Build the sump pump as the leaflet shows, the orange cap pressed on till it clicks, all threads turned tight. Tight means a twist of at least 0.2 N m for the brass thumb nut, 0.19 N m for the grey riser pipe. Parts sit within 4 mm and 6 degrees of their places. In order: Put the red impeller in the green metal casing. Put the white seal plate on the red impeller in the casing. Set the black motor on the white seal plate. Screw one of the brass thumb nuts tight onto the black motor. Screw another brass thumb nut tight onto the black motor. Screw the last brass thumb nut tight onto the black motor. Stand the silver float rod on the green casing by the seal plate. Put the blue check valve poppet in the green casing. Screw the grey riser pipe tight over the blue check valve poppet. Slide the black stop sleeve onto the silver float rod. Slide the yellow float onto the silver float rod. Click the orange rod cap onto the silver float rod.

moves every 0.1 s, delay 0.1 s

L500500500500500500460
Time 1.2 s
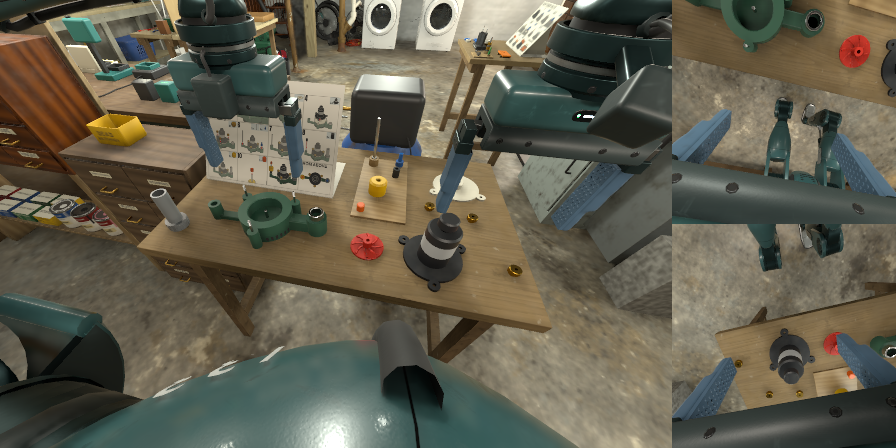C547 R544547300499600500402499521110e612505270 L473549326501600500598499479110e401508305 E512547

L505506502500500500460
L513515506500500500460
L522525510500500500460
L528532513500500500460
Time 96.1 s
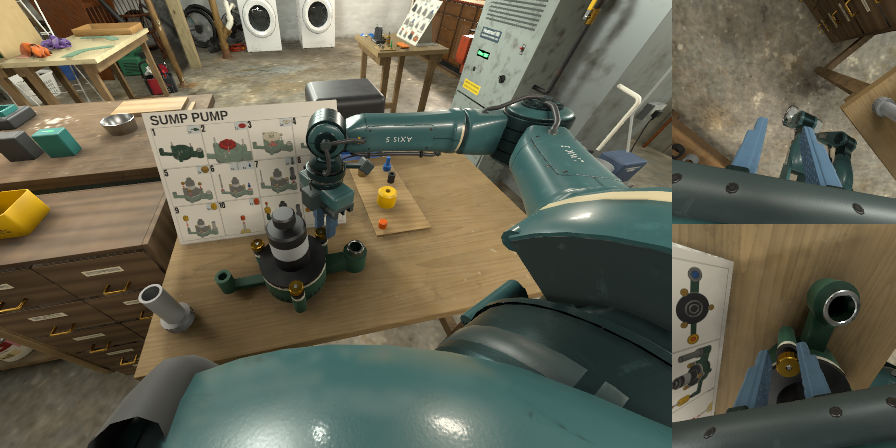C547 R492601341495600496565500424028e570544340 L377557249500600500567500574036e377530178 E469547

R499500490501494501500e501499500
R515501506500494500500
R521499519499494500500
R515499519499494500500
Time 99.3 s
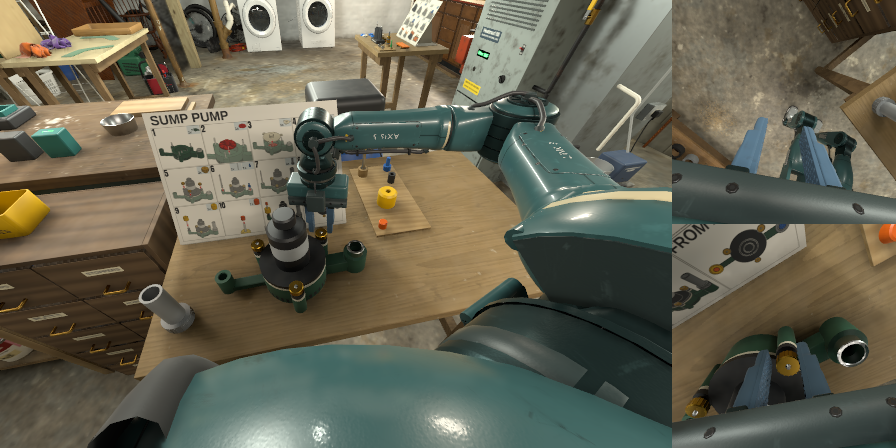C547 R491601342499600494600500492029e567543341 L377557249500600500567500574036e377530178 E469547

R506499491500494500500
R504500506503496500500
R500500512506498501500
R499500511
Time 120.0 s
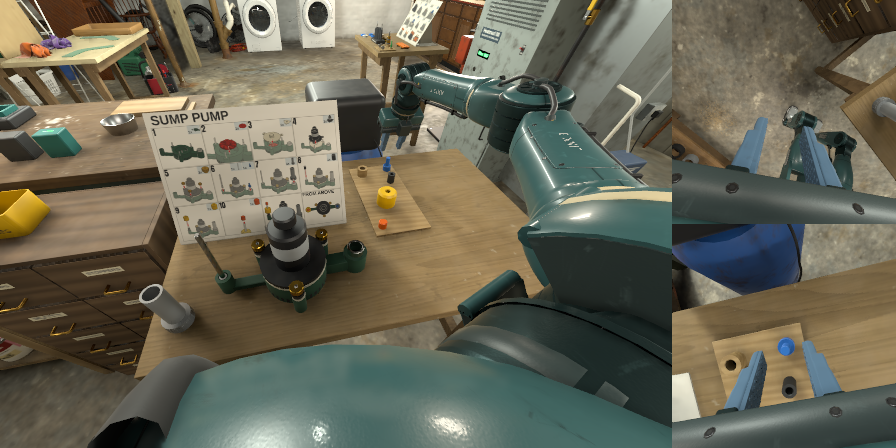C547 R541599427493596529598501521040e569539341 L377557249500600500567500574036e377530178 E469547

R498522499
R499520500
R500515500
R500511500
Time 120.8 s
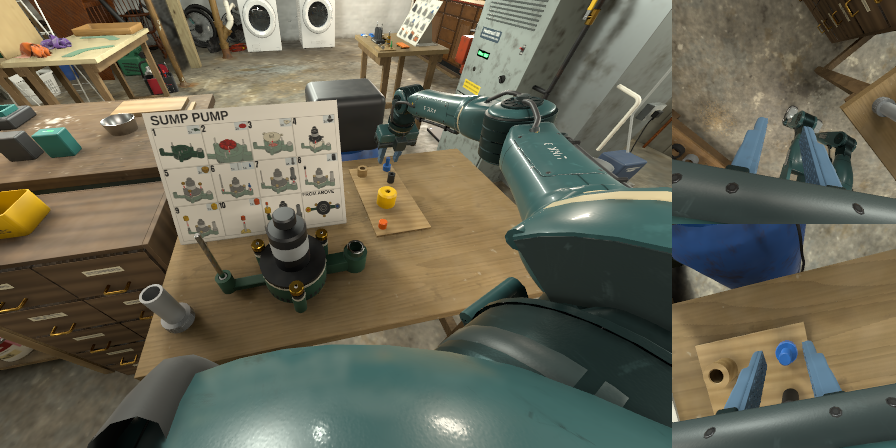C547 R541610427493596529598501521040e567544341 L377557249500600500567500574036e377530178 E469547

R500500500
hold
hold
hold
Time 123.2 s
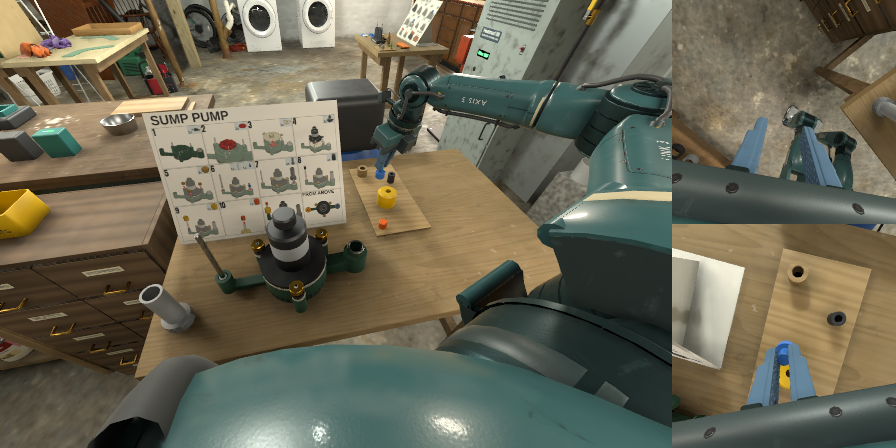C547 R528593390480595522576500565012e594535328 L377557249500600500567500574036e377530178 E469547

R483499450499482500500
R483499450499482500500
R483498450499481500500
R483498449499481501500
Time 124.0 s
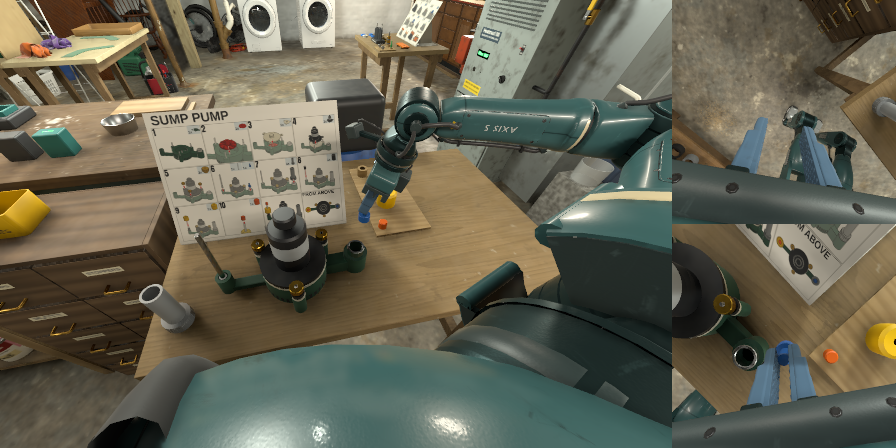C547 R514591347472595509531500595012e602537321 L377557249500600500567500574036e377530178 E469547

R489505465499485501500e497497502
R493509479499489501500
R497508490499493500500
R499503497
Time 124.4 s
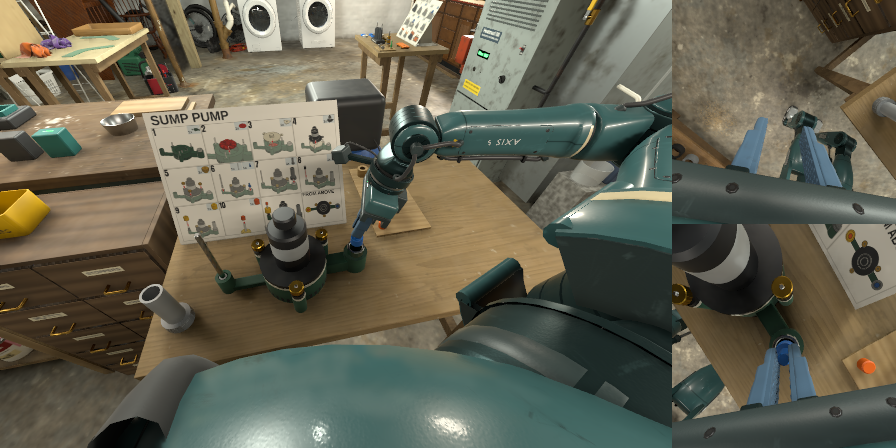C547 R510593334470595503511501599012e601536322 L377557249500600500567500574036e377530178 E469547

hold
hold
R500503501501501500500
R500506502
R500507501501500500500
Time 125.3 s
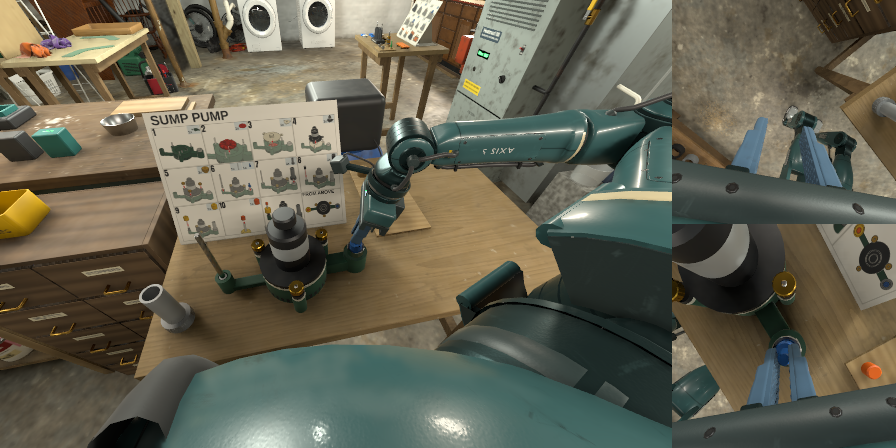C547 R510597334470595504511500599012e600537323 L377557249500600500567500574036e377530178 E469547

R500514500
R500511500
R500508500
R500504500
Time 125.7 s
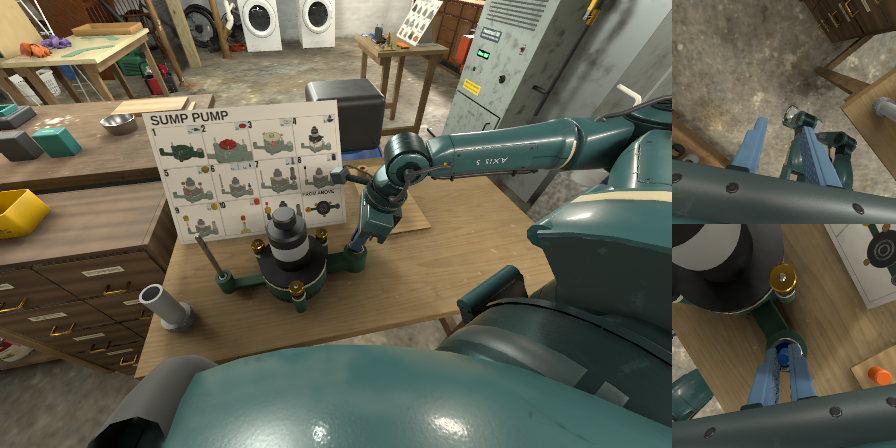C547 R510603334470595504511500599012e600538323 L377557249500600500567500574036e377530178 E469547

hold
hold
R500503500500500500515
hold
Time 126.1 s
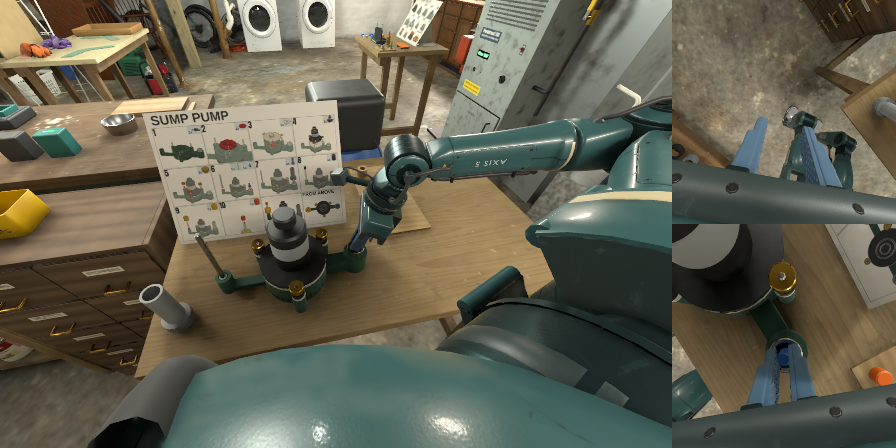C547 R510603334470595504511499599013e600538323 L377557249500600500567500574036e377530178 E469547

hold
hold
R500493499
R500480499
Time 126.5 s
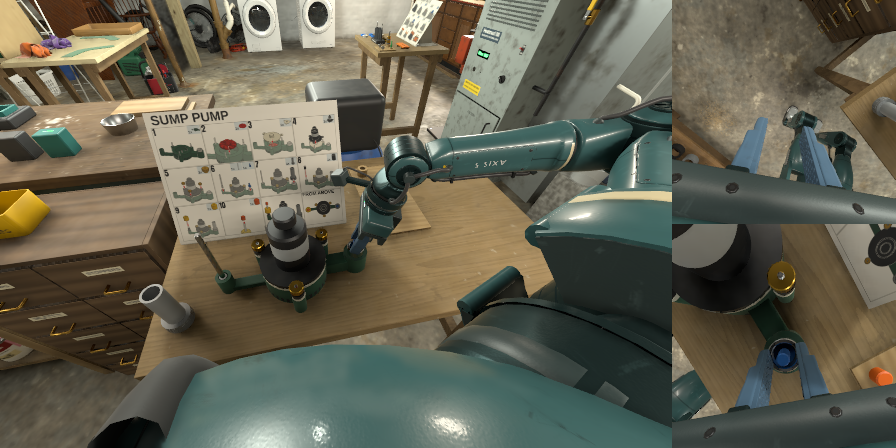C547 R510603334470595504511500599027e600538323 L377557249500600500567500574036e377530178 E469547

R499466500
R499458501
R499455500
R497456499
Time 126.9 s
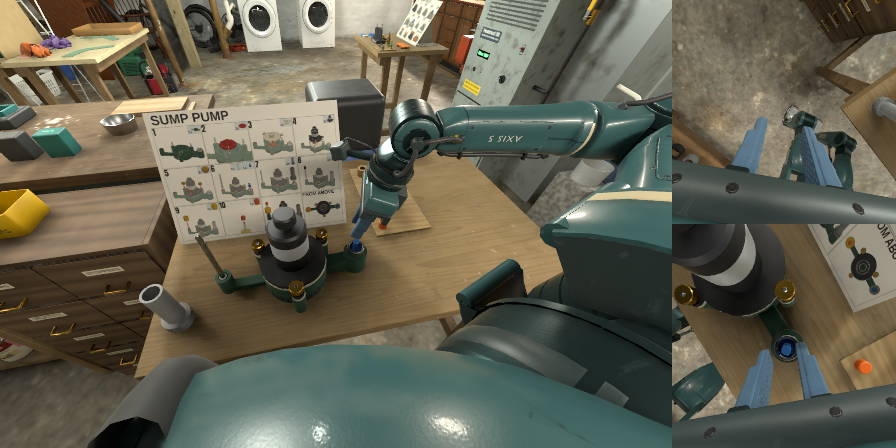C547 R510588334470595504511499599027e601536322 L377557249500600500567500574036e377530178 E469547

R490457497499500500533e490484508
R481461494499500499500e480481516
R471468490500500498500e467480523
R460478485500500496500e453475528
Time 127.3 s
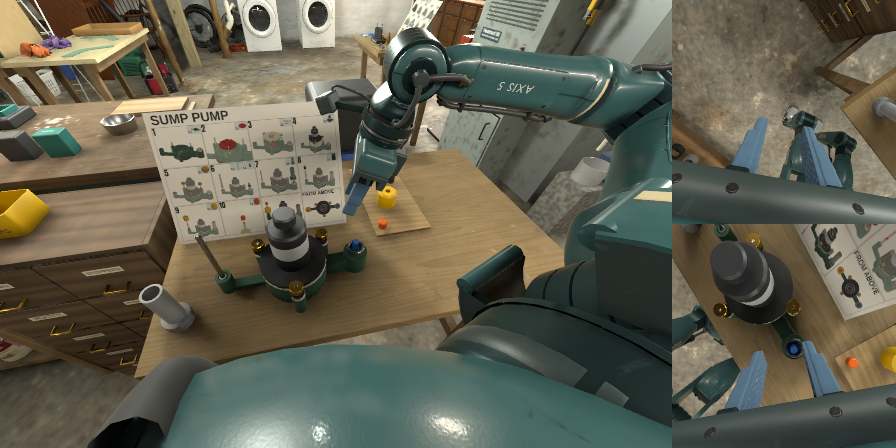C547 R504570332471596503511500599044e596530326 L377557249500600500567500574036e377530178 E469547

R453487483500500495500
R450495481499500496500
R448499480499500496500
R449501481500500496500
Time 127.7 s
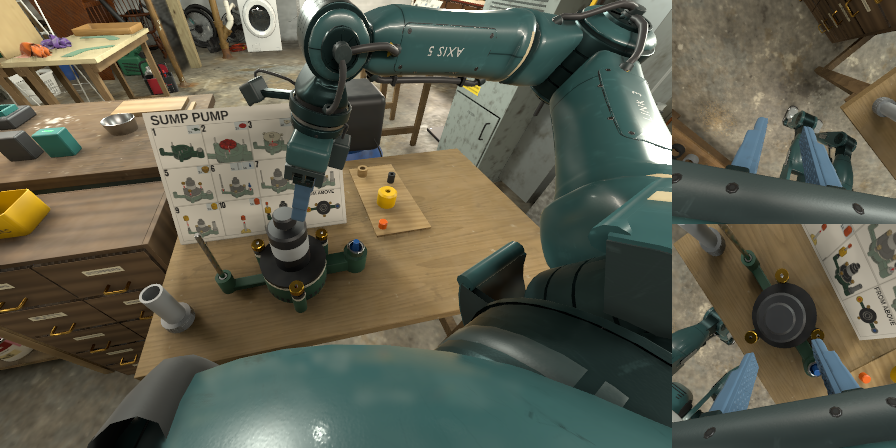C547 R484565324477597502511500599060e573520337 L377557249500600500567500574036e377530178 E469547

R449500481500500497500
R449500481500500497500e438487500
R449500481500500497500e439488494
R448501481500500497500e439491489
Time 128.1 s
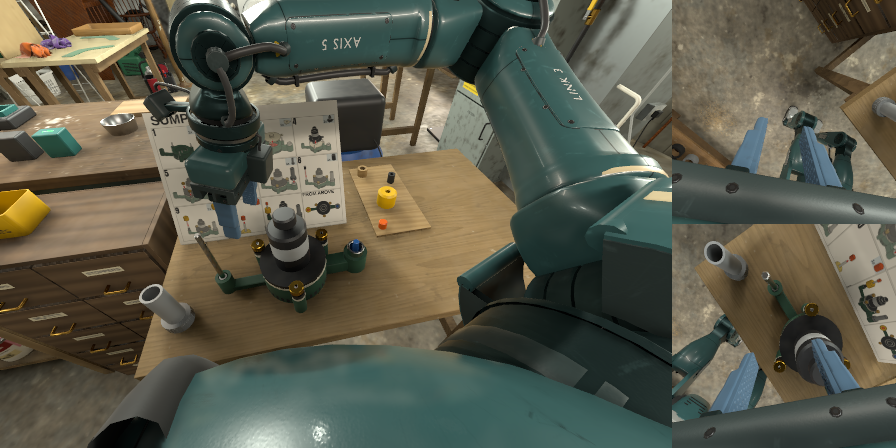C547 R462566316484599502511500599060e545514340 L377557249500600500567500574036e377530178 E469547

R449501481499500497500
R449500482499500496500
R450504482500500496500
R451511482500500496500
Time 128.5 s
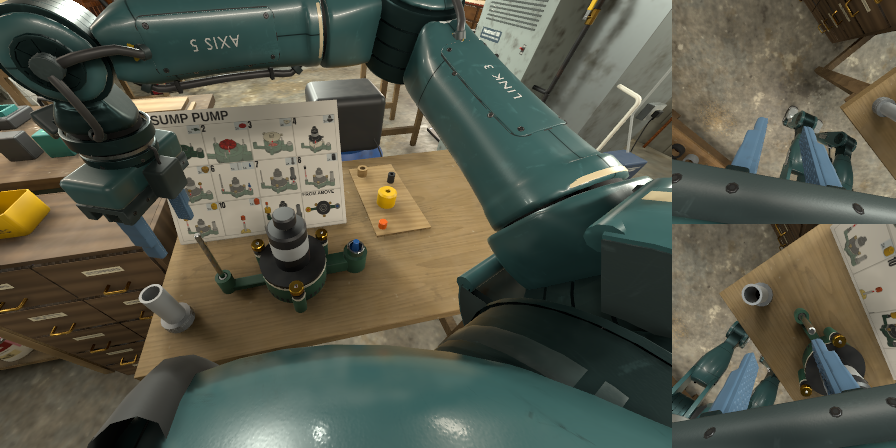C547 R440566307490599501511500599060e519512334 L377557249500600500567500574036e377530178 E469547

R459523485500500496500
R471536489500499496500
R483540494500499497500
R492535498499500498500
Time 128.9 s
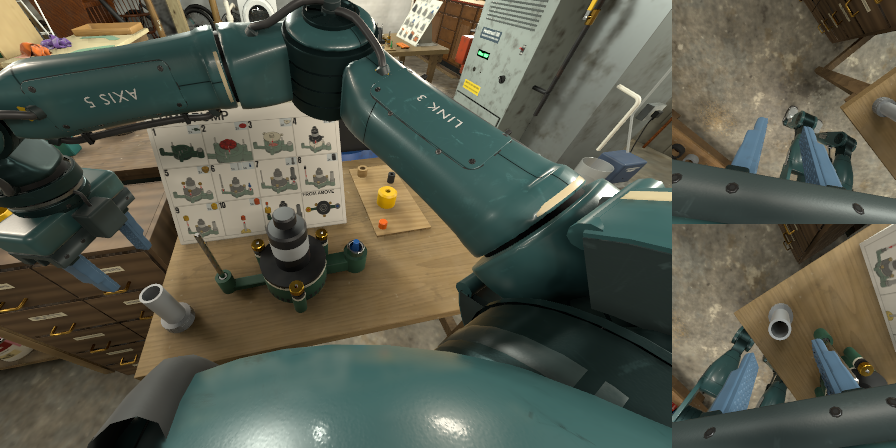C547 R425575301497600501511500599060e499517324 L377557249500600500567500574036e378530178 E469547

R498523501
R500510501500500500500
hold
hold
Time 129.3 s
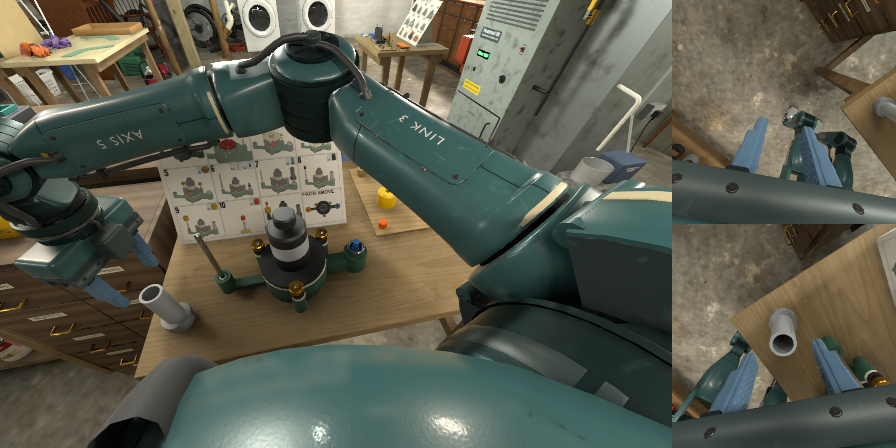C547 R423585300499600500511500599060e495523322 L377557249500600500567500574036e377530178 E469547

R501511500
R502521499
R502526498
R501526499
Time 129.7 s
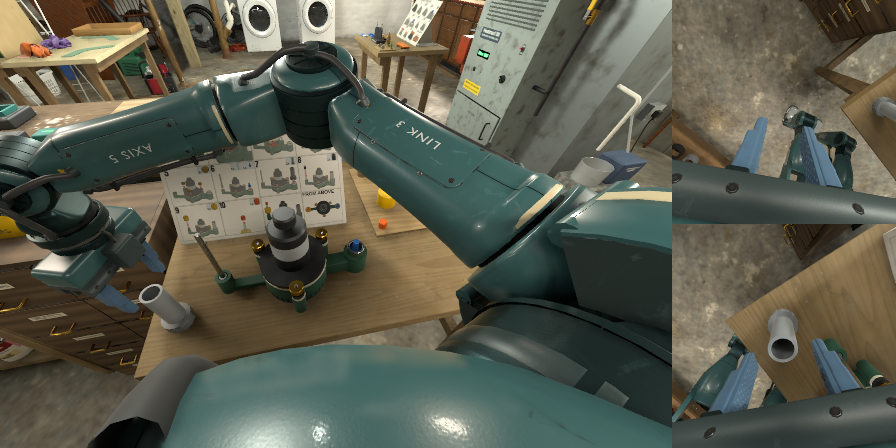C547 R424591300499600500511500599060e495525323 L377557249500600500567500574036e377530178 E469547

R500525499
R500523500
R500518500
R500511500
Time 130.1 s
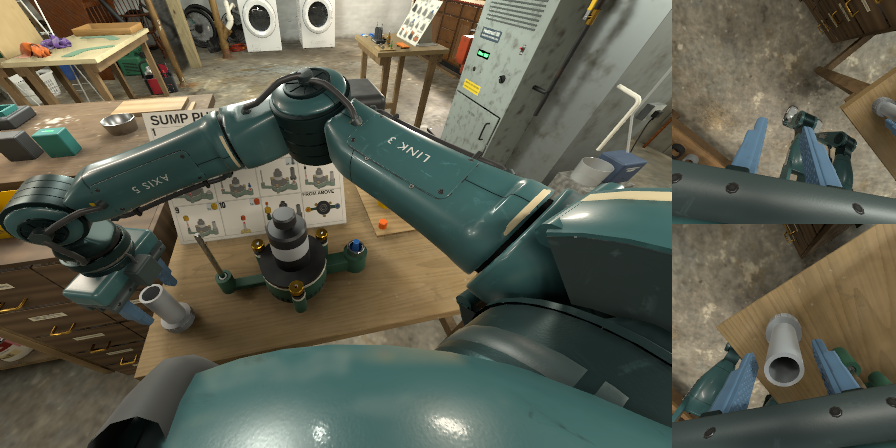C547 R424602300499600500511500599060e494531323 L377557249500600500567500574036e377530178 E469547

R500505500
R500502500
hold
R500500500500500500460
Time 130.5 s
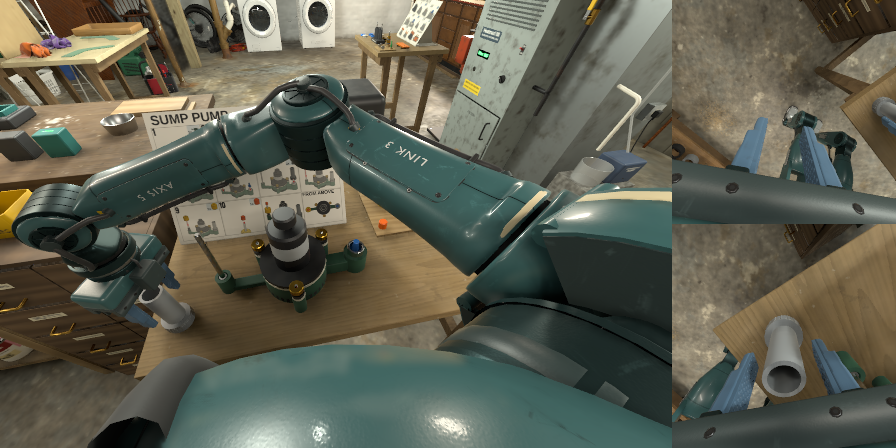C547 R424604300499600500511500599060e494533323 L377557249500600500567500574036e377530178 E469547

R500500500500500500460
R500500500500500500460
R500500500500500500460
R500500500500500500461
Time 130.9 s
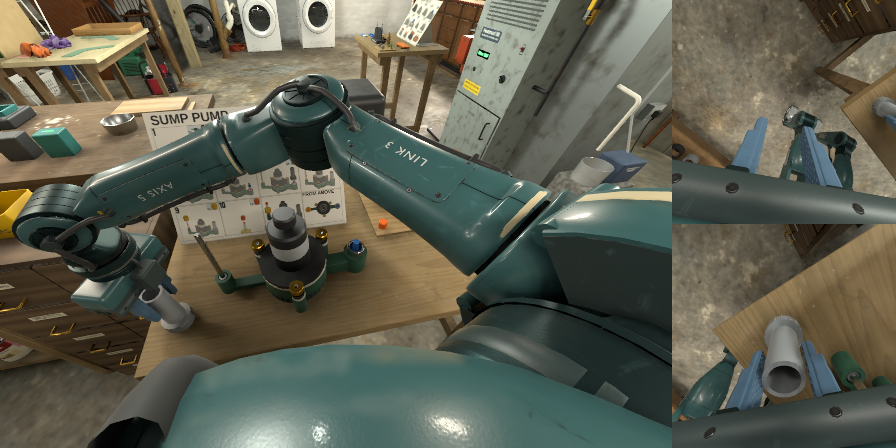C547 R424604300499600500511500599035e494533323 L377557249500600500567500574036e377530178 E469547

hold
R500499500
R500493500
R500486500
R500484500
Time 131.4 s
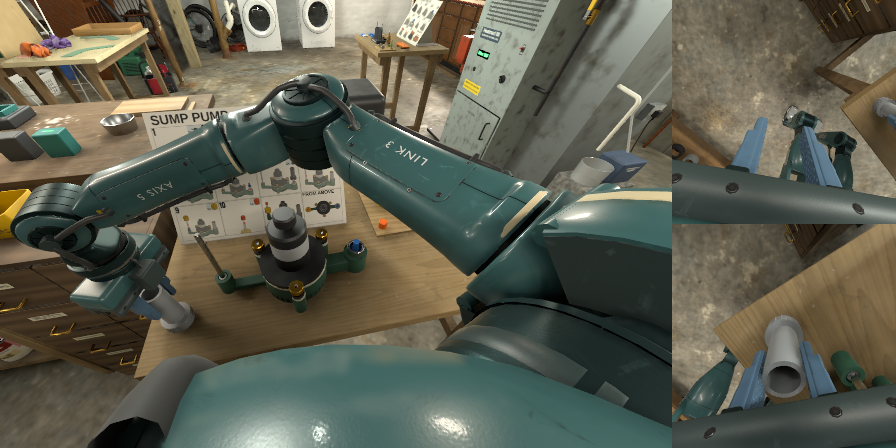C547 R424603300499600500511500599034e494532323 L377557249500600500567500574036e377530178 E469547

R500486500
R500492500
hold
R500500500
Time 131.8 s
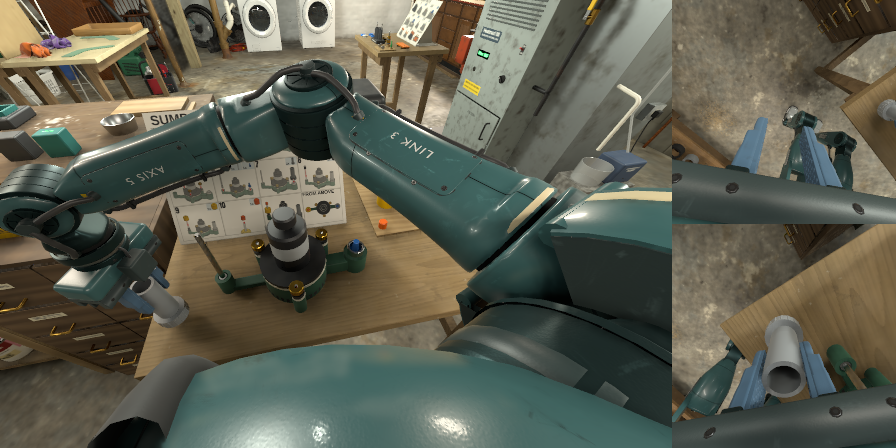C547 R424597300499600500511500599034e495529323 L377557249500600500567500574036e377530178 E469547

hold
R501498500
R508488503
R517476506
R528467508
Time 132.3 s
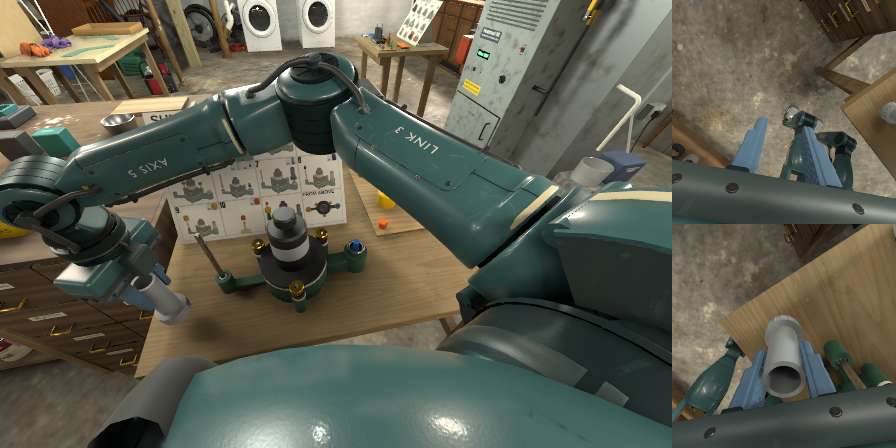C547 R426594301499600500511500599034e496528324 L377557249500600500567500574036e378530178 E469547

R537464507
R544469504
R549477501e543479517
R553486497
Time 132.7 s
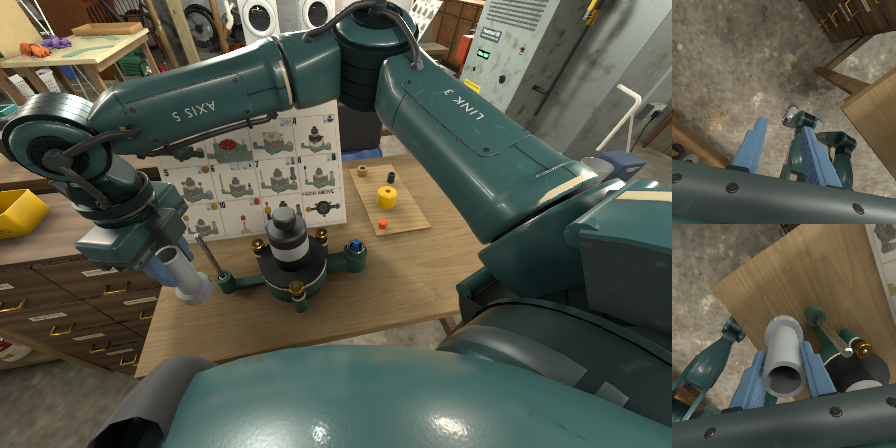C547 R442580303498600500510500599034e510519332 L377557249500600500567500574036e377530178 E469547

R556492494
R557497496
R557499500
R555500506
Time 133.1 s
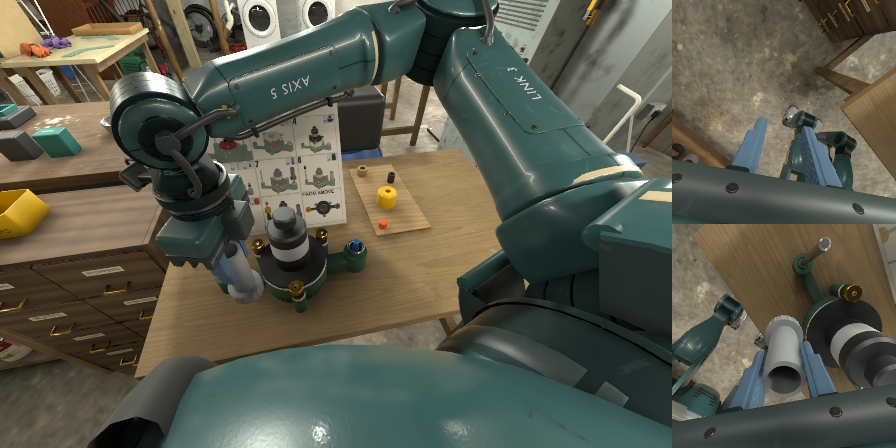C547 R466577302498600501510500599034e530514338 L377557249500600500567500574036e377530178 E469547

R553500514
R550501523
R547501531e564510496
R543501537500500500500e561511490
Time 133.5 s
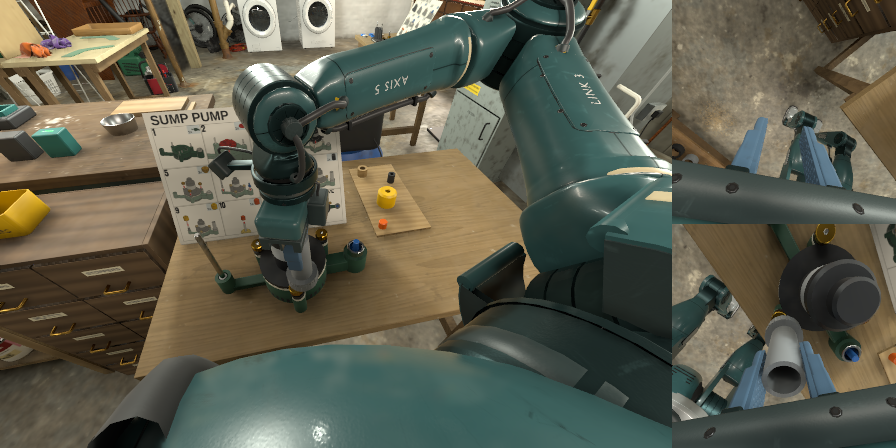C547 R488577310498600500510500599034e554516340 L377557249500600500567500574036e377530178 E469547

R539500541500500500500
R536500543
R533502541
R525508530
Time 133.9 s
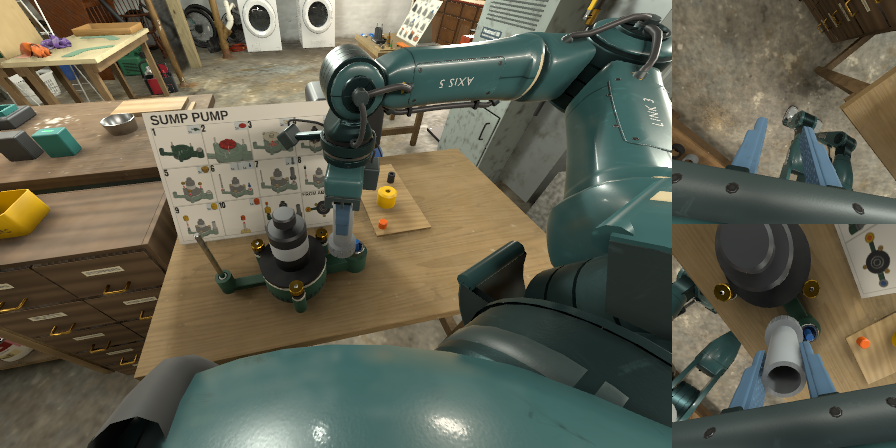C547 R505577327497600500511500599034e579522335 L377557249500600500567500574036e377530178 E469547

R515512518
R507509509
hold
R500500501
